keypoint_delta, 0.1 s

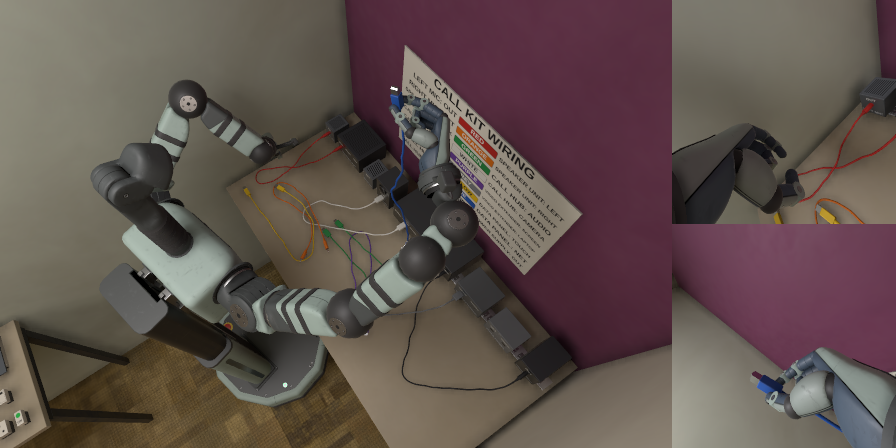R 50 556 454, -76 -27 59, 61 -1 79, 2, tips 13 29 104, 14 49 105, 5 38 52, -9 37 46. L -304 1207 830, 18 98 10, 47 0 -88, 10, tips 14 -23 91, 15 -55 92, 6 -37 62, -9 -34 55. Base. Camera 1411, -8 91 42, 100 9 0

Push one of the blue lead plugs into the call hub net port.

R510513466519491520517490511t502512496i501488495m500500500r500500500 L500500499503499497498499505t500500500i500500500m500500499r500500500 B500500500
